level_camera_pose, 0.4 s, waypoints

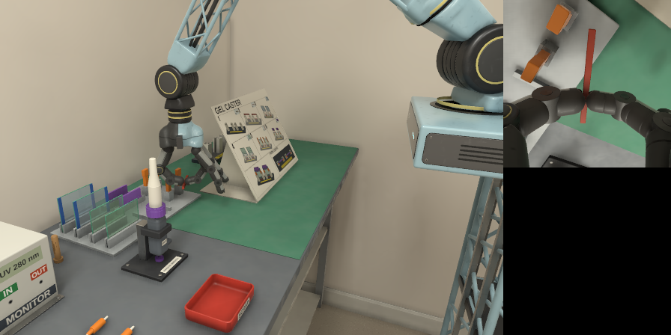R -170 397 940, 3 100 1, 99 -4 9, 0, tips 0 -14 157, 30 108 170, 0 9 159, -30 95 176. Base. Camera 468, 1 34 94, 100 -3 0
R457599485503600501599496509000t500500500i500500500m500500500r500500500 B500500500

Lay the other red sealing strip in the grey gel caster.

R446587499504600501600496499000t500506498i500501499m500493496
